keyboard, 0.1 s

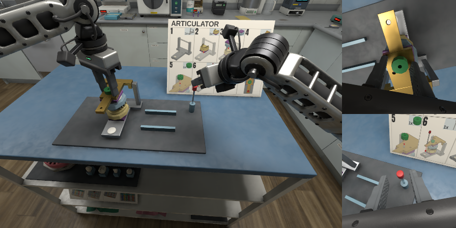R 95 253 398, -34 66 67, 89 0 45, 38. L -191 268 375, 0 100 0, -85 0 52, 40. Base. Camera 416, 0 71 71, 100 0 0

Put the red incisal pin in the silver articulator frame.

R> a1 f2 w1 L> a1 r4 k1 q2 j1
